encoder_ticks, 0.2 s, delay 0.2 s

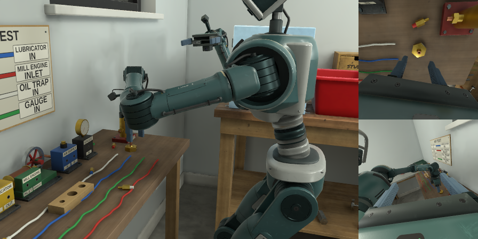R joints 23 42 24 128 -54 80 -16, 323 -201 366, 17 98 -7, 98 -17 -10, 110. L joints 71 25 -74 95 -106 99 53, 460 76 56, -1 -1 -100, -23 -97 1, 54. Torso joints 387. Base. Camera -19 1129 438, 28 -92 -27, -95 -30 2
2314,2528,2322,3502,1434,2958,1866,110,2854,2332,1210,3132,840,3174,2651,54,387,0,0,2048

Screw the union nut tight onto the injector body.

2314,2528,2322,3502,1434,2959,1866,110,2862,2316,1209,3091,837,3169,2627,54,387,0,0,2048
